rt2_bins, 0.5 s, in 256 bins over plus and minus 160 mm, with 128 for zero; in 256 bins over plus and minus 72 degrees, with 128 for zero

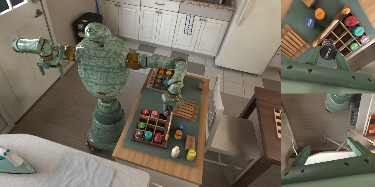R 331 -245 337, 0 0 -100, 0 100 0, 110. L 382 501 215, 1 -2 -100, 38 -92 2, 44. Base. Camera 1227 354 1149, -71 -3 -70, -11 99 6

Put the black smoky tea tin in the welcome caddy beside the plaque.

0 128 128 128 128 128 128 0 130 107 71 129 127 96 161 128 128 128
